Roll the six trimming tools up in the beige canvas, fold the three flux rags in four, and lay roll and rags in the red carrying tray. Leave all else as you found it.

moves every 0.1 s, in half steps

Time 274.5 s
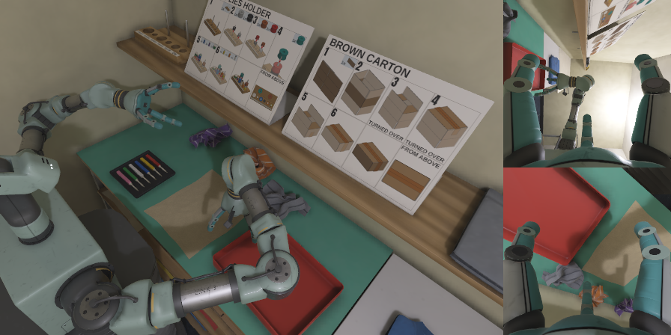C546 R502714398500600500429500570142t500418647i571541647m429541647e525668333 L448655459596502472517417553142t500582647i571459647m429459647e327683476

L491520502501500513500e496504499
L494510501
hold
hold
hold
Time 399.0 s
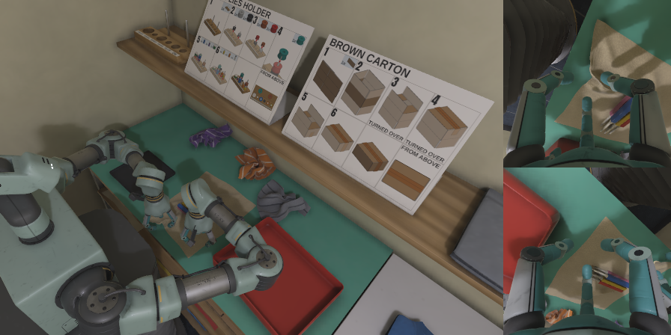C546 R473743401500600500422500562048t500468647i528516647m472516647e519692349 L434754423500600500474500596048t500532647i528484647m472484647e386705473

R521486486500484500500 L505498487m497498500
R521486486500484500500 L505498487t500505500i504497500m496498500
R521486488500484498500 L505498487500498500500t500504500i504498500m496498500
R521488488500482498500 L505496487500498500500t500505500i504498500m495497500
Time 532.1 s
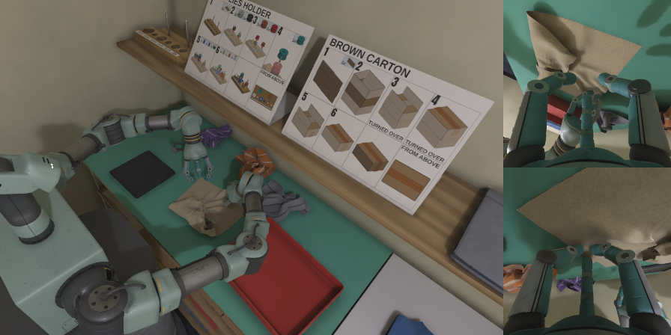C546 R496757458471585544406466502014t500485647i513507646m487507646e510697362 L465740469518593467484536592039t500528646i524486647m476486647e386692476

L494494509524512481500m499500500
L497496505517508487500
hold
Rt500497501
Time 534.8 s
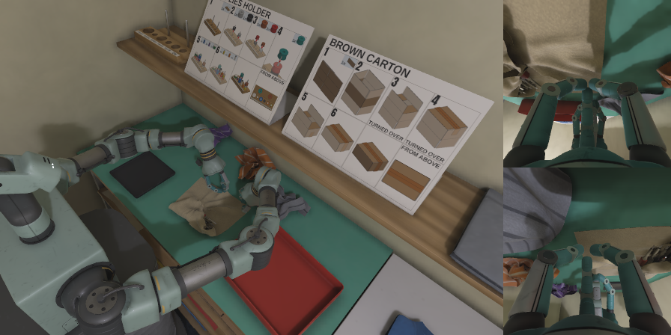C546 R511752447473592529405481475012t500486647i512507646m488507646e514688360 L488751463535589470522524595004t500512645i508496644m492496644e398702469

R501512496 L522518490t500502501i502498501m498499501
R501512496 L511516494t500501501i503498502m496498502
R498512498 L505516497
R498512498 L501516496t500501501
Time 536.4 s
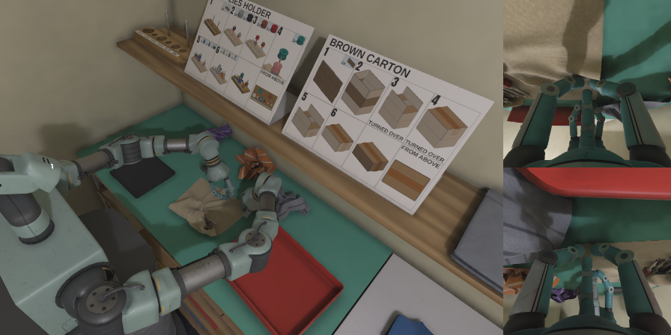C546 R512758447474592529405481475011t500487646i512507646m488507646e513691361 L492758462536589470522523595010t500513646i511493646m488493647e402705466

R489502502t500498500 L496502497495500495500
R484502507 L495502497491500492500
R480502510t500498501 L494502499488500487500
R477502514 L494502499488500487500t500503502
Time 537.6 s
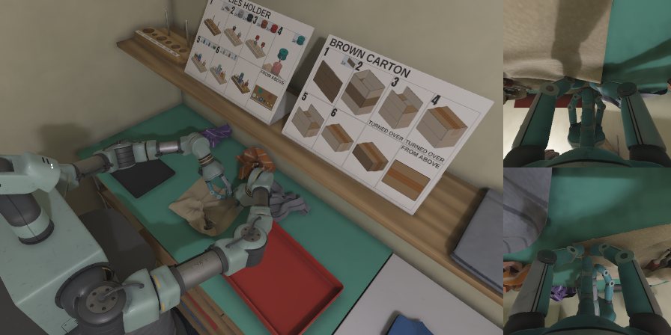C546 R505758452473591530405480475012t500486646i512507646m488507646e510692365 L491758462551574457527533590011t500513646i512493646m488493647e394713467

L499502496
Lt500504502
Rt500499501
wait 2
R494502501t500499501 L498502498496500497500t500505502
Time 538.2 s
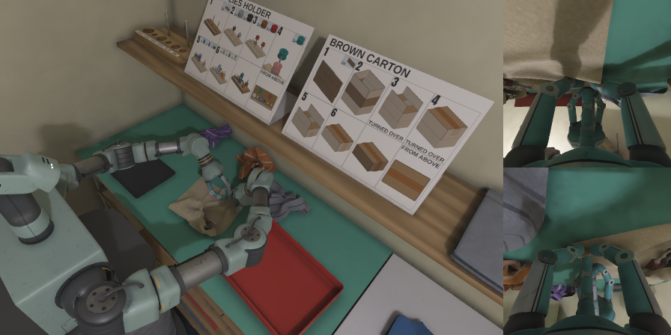C546 R504758452472591531406480474012t500486647i512507646m488507646e510692365 L491758462552573457528534590011t500513646i512493646m488493647e393714467

R491502502 L498502498493500494500
R489502504 L498502498491500492500
R487502505 L496502499492500490500
R487502505t500498501 L496502499492500490500
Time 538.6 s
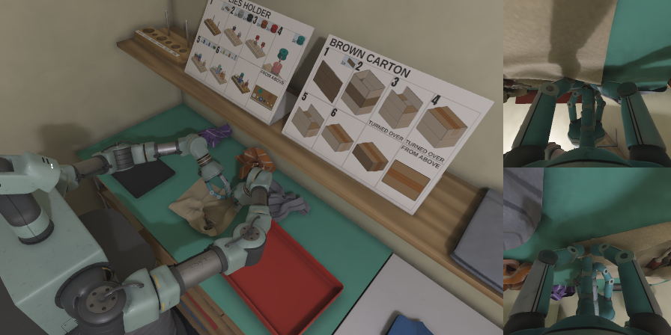C546 R504758453472591531406480474011t500486647i512507646m488507646e509692366 L491758463555569454529536589012t500514646i512493646m488493647e392715466

R487502505 L496502499492500490500
hold
L498502498t500504502
hold
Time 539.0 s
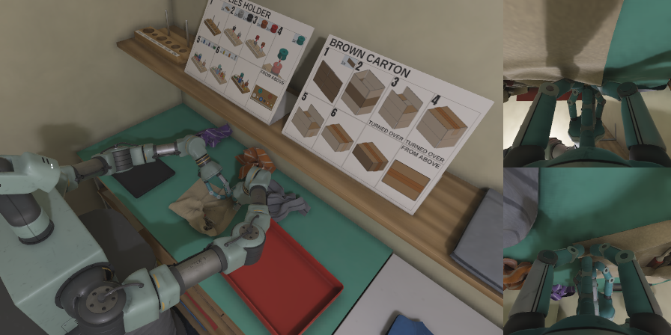C546 R503758454472591531406480474011t500486647i512507646m488507646e509692367 L491758463558566452530538588012t500514647i512493646m488493647e391717466

L498502498498500500500
hold
Rt500497501 Lt500504502
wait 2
L498496498
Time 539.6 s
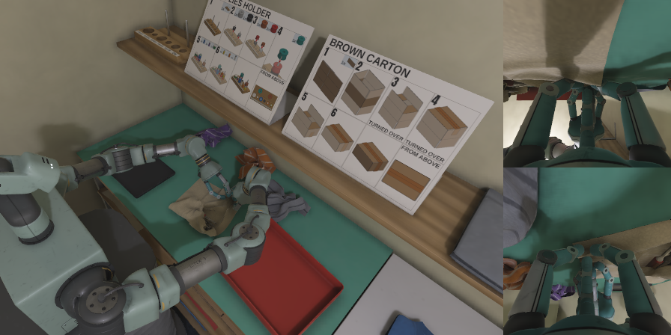C546 R503758454472591531406480474012t500486646i512507646m488507646e509692367 L491758463558565451531538587012t500514647i512493646m488493647e391717466

L494488501
L491478504e502496502
L486470509t500505501i501499500m499499500
Rt500497502 L481468510502502500500t500500499
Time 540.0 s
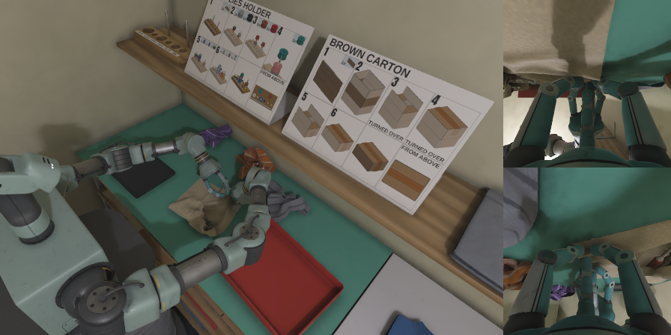C546 R503758454472591531406480474011t500486646i512507646m488507646e509692367 L490755464558565451530538587016t500519648i513493646m487493647e390717467

R494500499498500500500 L477472514505502503500t500500498i503498500m497498500
L472478515511504506500
R494502499496500497500 L468482516516506512500t500502499i504498500m496498500
R494502499495500495500 L464484515521508515500
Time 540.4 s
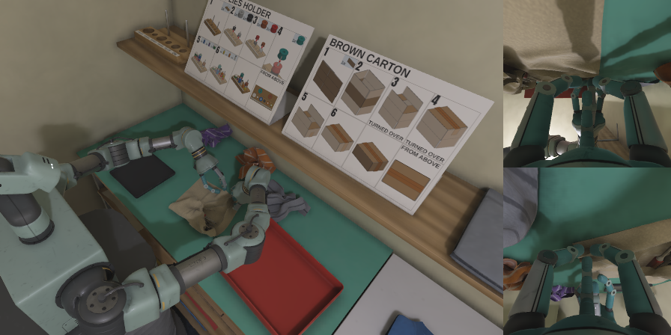C546 R503758454473592530405480474012t500486647i512507646m488507646e509692367 L485752467554571454531534589021t500519646i516491646m484491646e387714469

R494502499491500492500 L462484515525508519500t500503500i503498500m497498500
R494502499491500492500 L463486513528510520500
R496500499489500492500 L461488512530512523500t500504500i503498500m497498500
R496500499489500492500 L463490513528512522500
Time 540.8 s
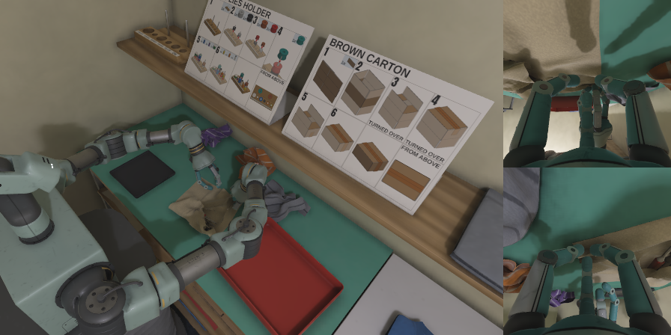C546 R502758454477594525405483475012t500486647i512507646m488507646e507690370 L479750469543582463533523591028t500523646i519489646m481489646e385707473

R496500499490500490500t500497501 L467490513527512520500t500504500i504498500m496498500
R496500499490500490500 L469492512525512519500t500503500
R496500499488500489500 L469494512523512519500t500504500i504498500m496498500
R496500499488500489500 L471494510523512519500t500504500i504498500m496498500
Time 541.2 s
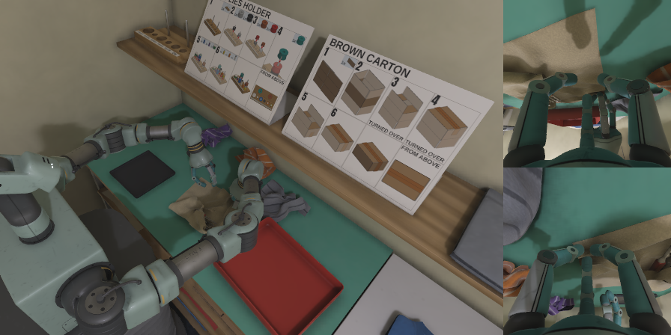C546 R502758454482597519404487476012t500486647i512507646m488507646e504688373 L473750472532591473537514592037t500527646i523487646m477487646e385700475

R496500499486500489500 L473494511521512517500t500504500i504498500m496498500
R496500499486500487500 L474494509521514517500t500504500i504498500m496498500
R496500499486500487500 L476494509519514516500t500504500i504498500m496498500
R496500497485500485500 L476494509519516518500t500504500i504497500m496498500
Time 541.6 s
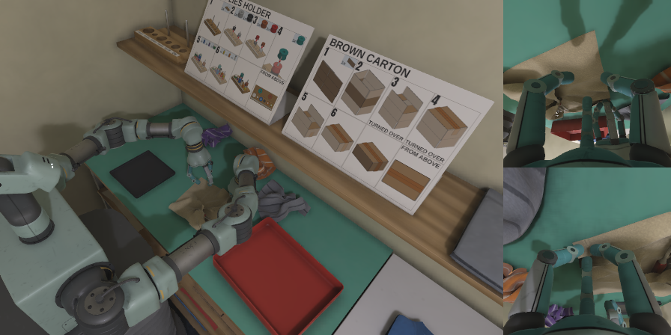C546 R502758455488598513403491477012t500486647i512507646m488507646e500686378 L469749474523595481542508590046t500532646i527485646m473485647e386695476

R496500497485500485500 L478496508519516518500t500504500i504498500m496498500
R496500497486500487500 L482496507517514516500i503498500m497498500
R498500498488500489500 L485496503514510511500
R499498496 L491496502509506506500
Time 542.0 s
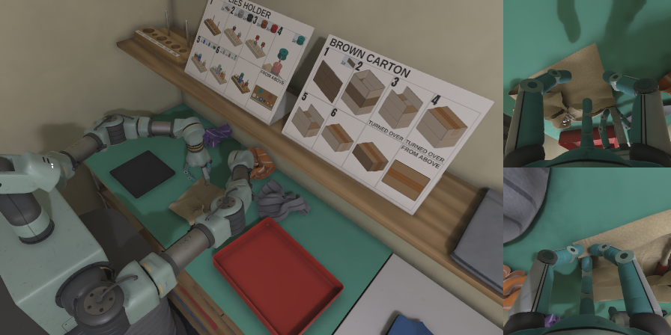C546 R502758455495600505403497477012t500486647i512507646m488507646e495684383 L466749476513599489549504587055t500535646i531482646m469483647e388691476

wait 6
L501496496
Rt500498500
hold
Rt500499500
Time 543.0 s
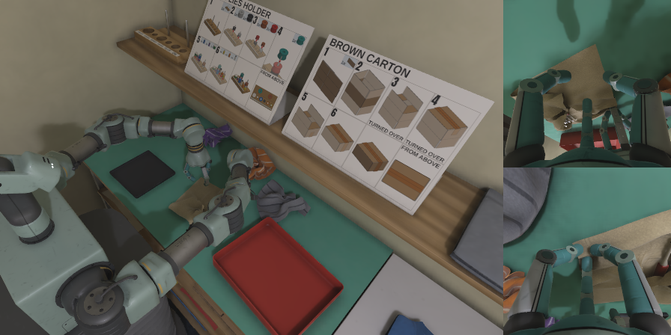C546 R502758455497600503403498477012t500485647i512507646m488507646e494684384 L466749476512599490550503587055t500535646i531482646m469482647e388690476

R499498496
hold
Rt500503500i497498500m503498500
Rt500505500i496498500m504498500
Ri496498500m504498500
Rt500505500i496498500m504498500
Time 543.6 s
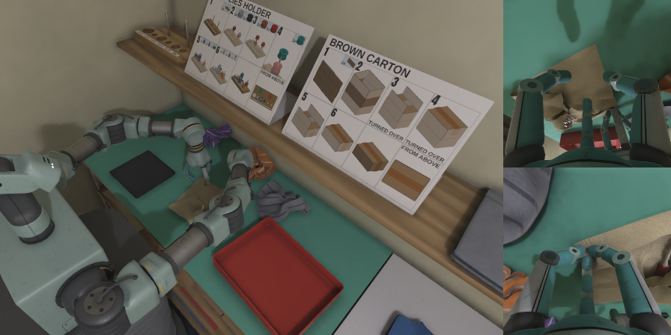C546 R502758455497600503403498477005t500489647i509505647m491505647e494684384 L466749476512599490550503587055t500535646i531482646m469482647e388690476

Rt500505500i496498500m505498500
Rt500506500i495498500m505497500
Rt500507499i495497499m506496499
Rt500502498i494497499m502498498
Rt500504498m505497498
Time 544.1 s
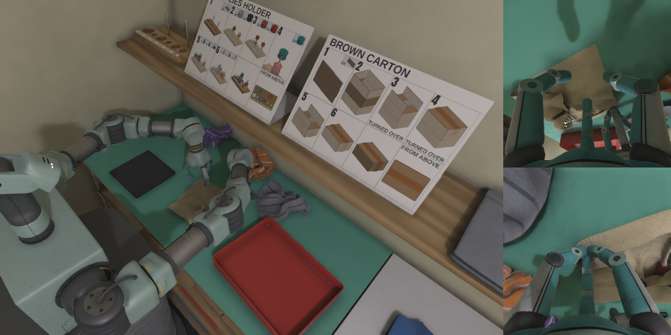C546 R502758455497600503403498477002t500490648i507503648m492505648e494684384 L466749476512599490550503587055t500535646i531482646m469482647e388690476

Rt500515493i485491490m517490490
Rt500524486i474486479m528484479
Rt500530479i466481468m536479467
hold
Ri467482469m535479468
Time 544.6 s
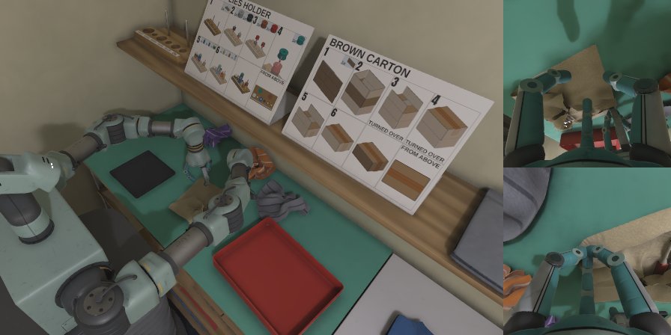C546 R501758455497600503403498477000t500493647i506501647m493505648e494684384 L466749476512599490550503587055t500535646i531482646m469482647e388690476

Rt500528481
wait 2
R502500492
R500498492
R500492492
R500488492
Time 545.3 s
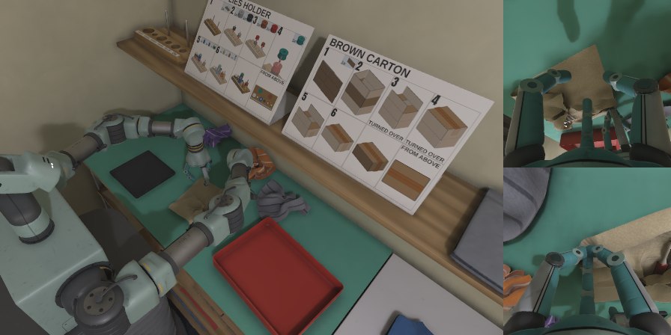C546 R501758455497600503403498477000t500493647i506501647m493505648e494684384 L466749476512599490550503587055t500535646i531482646m469482647e388690476

R500484492
R497482493
R497482495
R497484495
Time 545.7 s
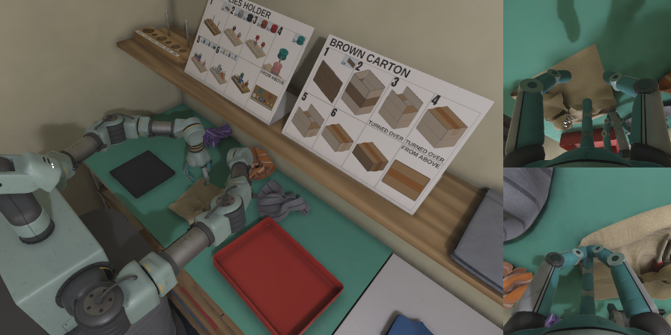C546 R501755454497600503403498477000t500493647i506501647m493506648e495682383 L466749476512599490550503587055t500535646i531482646m469482647e388690476

hold
hold
hold
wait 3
R499496494
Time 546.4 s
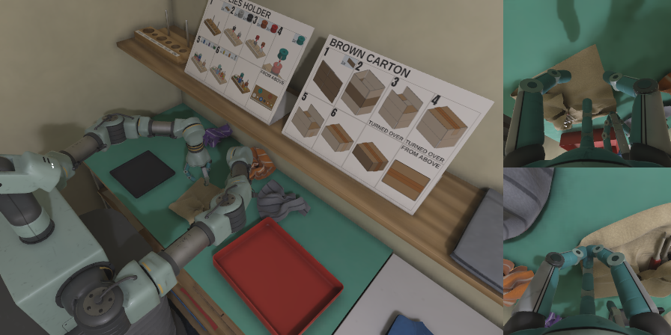C546 R501754454497600503403498477000t500493647i506501647m493506648e495681383 L466749476512599490550503587055t500535646i531482646m469482647e388690476

R500496492
hold
hold
hold
hold
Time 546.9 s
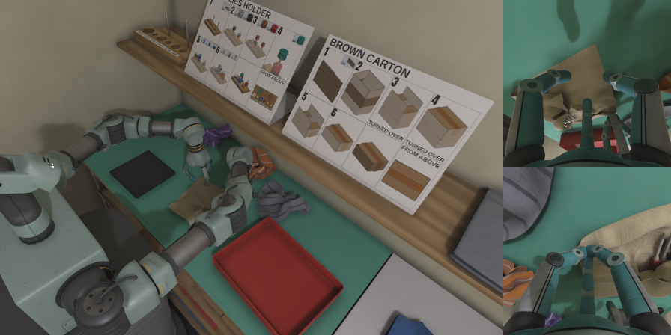C546 R501754454497600503403498477000t500493647i506501647m493506648e496681383 L466749476512599490550503587055t500535646i531482646m469482647e388690476

L498498500496502499500i499500500m501500500
L495498503492502498500t500495499i493504498m507504498
L494498509487502495500t500497500i497502500m503502500
L491498512481504494500t500493499i492505498m509505498
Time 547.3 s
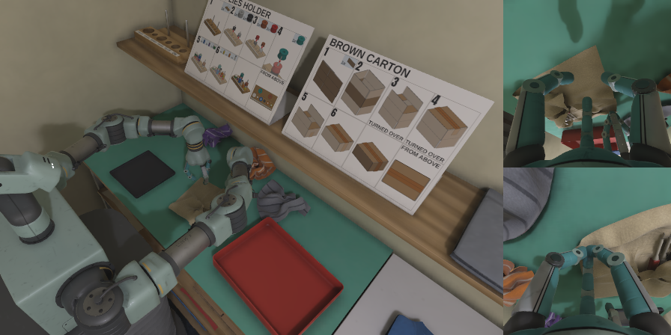C546 R501754454497600503403498477000t500493647i506501647m493506648e496681382 L465749477513598485551506586047t500532646i527484646m473485646e388690476

L491500514479504492500t500483494i480512491m520512491
L491502512479504492500t500496501i497501501m503501501
L492502511481504492500t500502501i502498502m498499502
L494502511481502492500t500497500i497501500m503502500
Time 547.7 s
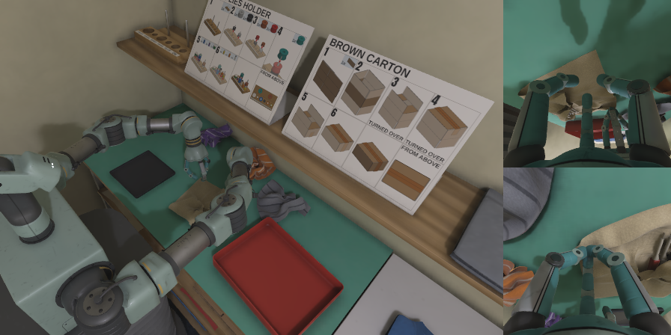C546 R501754454497600503403498477000t500493647i506501647m493506648e496681383 L464750479517595473553514583032t500526645i520488645m480489645e386692476

L494502511483502494500t500500501i501500501m500500501
L494504509485502495500t500492498i491506497m509505497
L494504507489502496500t500501502i502499503m498499503
L495504505491502496500t500497499i497502499m504502499
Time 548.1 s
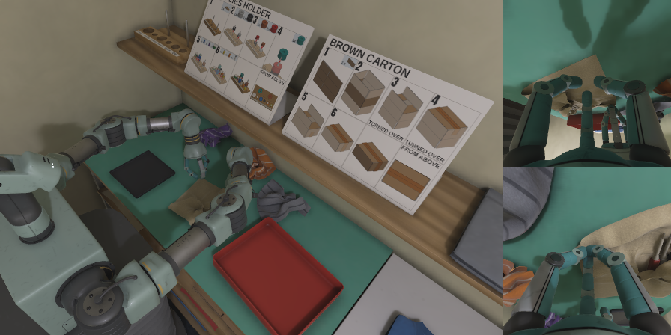C546 R501754454497600503403498477000t500493647i506501647m493506648e496681383 L463751481519592465555520582022t500521645i516491645m485491645e386694476

L495504503t500487495i485509492m516509492
L498504502496502499500t500498501i499501501m501500501
L498506502t500501503i503498504
L498508500t500501501i501499502m499499502
